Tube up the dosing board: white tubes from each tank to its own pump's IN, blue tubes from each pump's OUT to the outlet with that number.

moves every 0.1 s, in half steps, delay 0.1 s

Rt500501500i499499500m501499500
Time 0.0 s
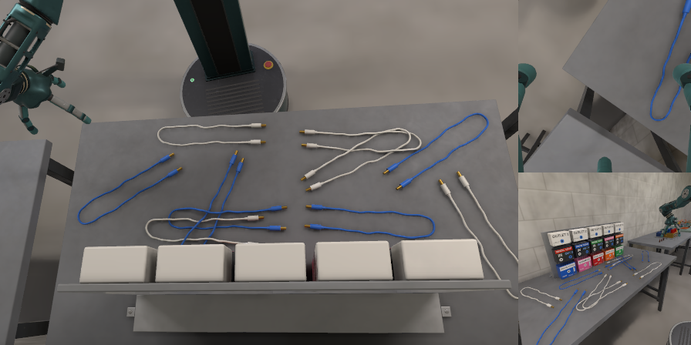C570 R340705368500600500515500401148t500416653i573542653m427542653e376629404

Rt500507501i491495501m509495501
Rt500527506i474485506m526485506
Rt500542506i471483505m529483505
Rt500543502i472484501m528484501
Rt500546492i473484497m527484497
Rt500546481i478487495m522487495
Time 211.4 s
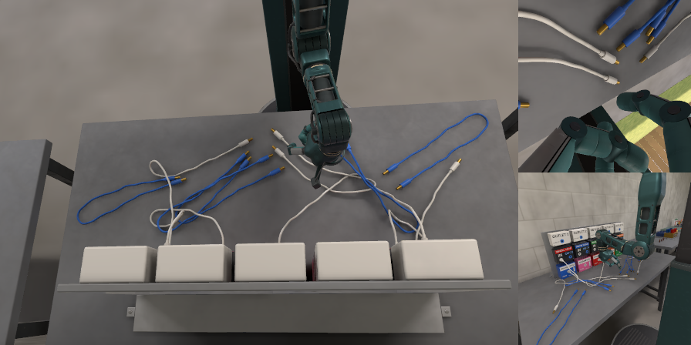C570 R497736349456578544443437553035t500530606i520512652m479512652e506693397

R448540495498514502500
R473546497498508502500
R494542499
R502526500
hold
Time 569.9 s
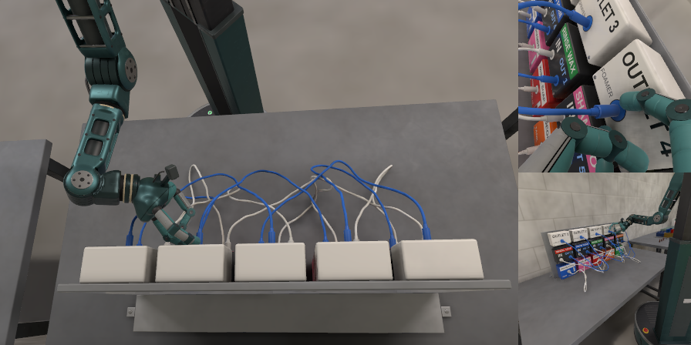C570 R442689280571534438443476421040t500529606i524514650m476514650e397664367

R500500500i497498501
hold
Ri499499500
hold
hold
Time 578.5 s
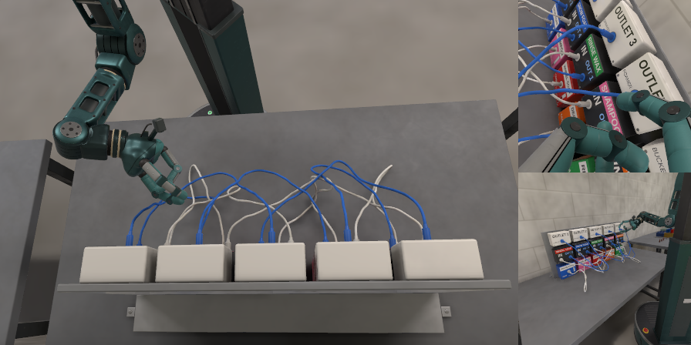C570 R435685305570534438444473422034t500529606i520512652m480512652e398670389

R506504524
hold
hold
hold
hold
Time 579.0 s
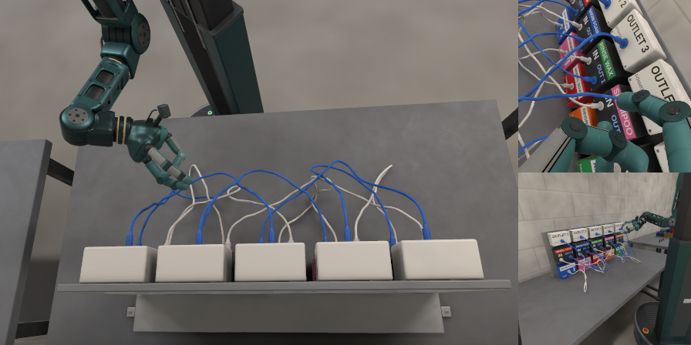C570 R436686311571535439445473421034t500529606i520512652m480512652e399670396

R515510529502498501500t500469538i498499500m501499500
R528520553506498500500t500452543i503502500m497502500
R528522557506496500500t500449534i508505500m492505500
R522514543t500460513i513508500m487508500
R512508524502498501500t500471504i515509500m485509500
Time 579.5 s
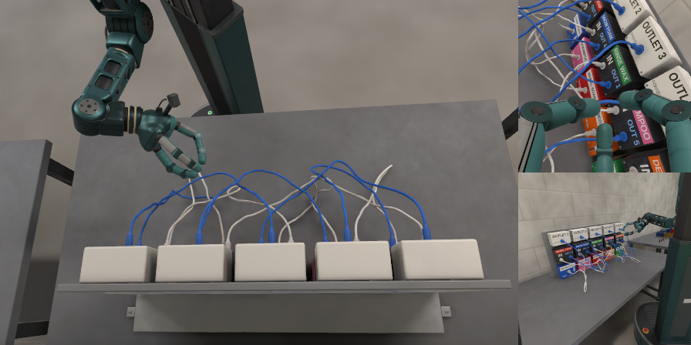C570 R441689320572537441447475419035t500480650i525514652m475514652e401670404

Rt500477501i516509500m484509500
Rt500480500i516509500m484509500
Rt500481500i516509500m484509500
Rt500482500i516509500m484509500
Rt500483500i516509500m484509500
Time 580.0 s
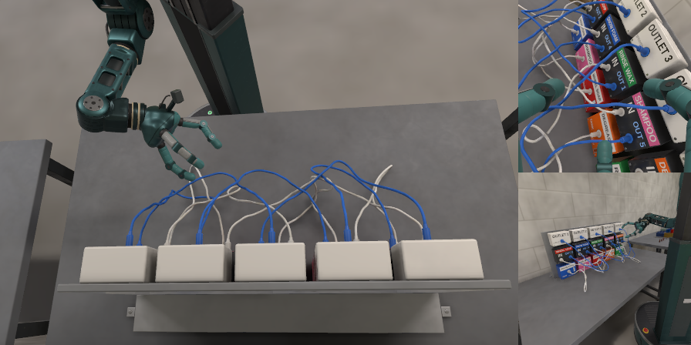C570 R442690322572537442447476419097t500442652i549528653m451528653e401670406

Rt500483500i516509499m484509499
Rt500484500i516509499m484509499
Rt500487500i512507500
Rm494504500
hold
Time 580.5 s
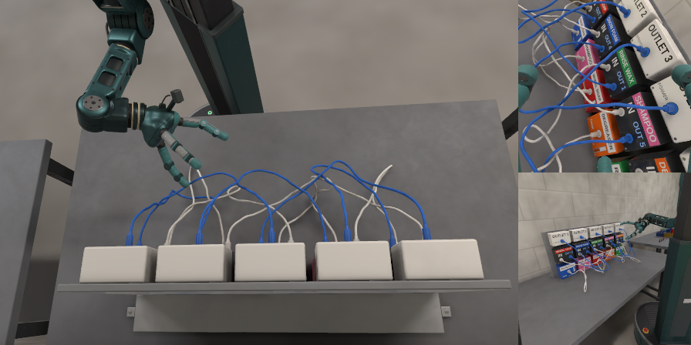C570 R442690322572537442447476419148t500416652i573542652m427542652e401670406

hold
hold
hold
hold
hold
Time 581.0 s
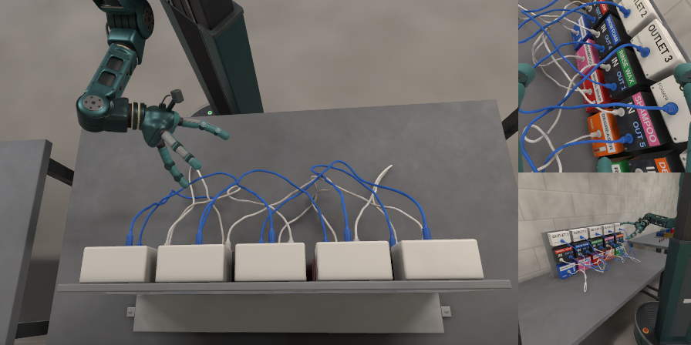C570 R442690322572537442447476419148t500415652i573542653m427542653e401670406

hold
hold
hold
hold
hold
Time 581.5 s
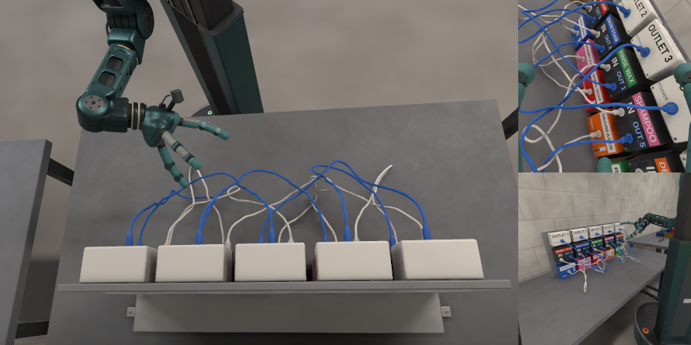C570 R442690322572537442447476419148t500415652i573542653m427542653e401670406

done
